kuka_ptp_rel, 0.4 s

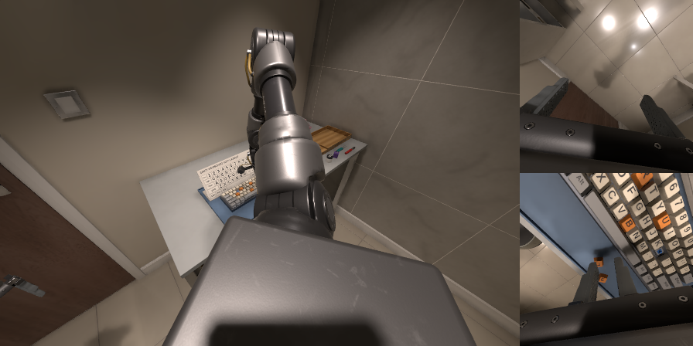R joints -29 127 -48 119 -12 3 -99, 212 -624 59, -8 -5 -100, 54 -84 0, 25. L joints 56 -21 -14 57 0 -115 25, 642 -7 118, 0 0 -100, 0 100 0, 110. Torso joints 692. Head -74 39. Camera 74 -83 618, 22 -74 -63, -96 -28 0

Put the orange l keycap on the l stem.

R: PTP_REL {A1 -0.89, A2 -2.72, A3 -0.54, A4 0.19, A5 -1.27, A6 -2.00, A7 5.98}
L: PTP_REL {A1 -0.07, A2 0.02, A3 -0.01, A4 0.16, A5 -0.01, A6 -0.07, A7 0.00}
